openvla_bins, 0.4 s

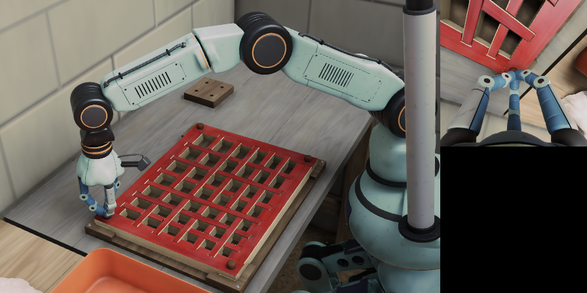R -244 131 1251, 0 82 57, -46 50 -73, 0, tips 0 -4 146, 7 6 148, -7 6 148. Base. Camera 889, 0 -82 -58

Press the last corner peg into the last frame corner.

128 118 122 128 128 128 0 128 126 128 130 129 129 126 129 128 128 128 128
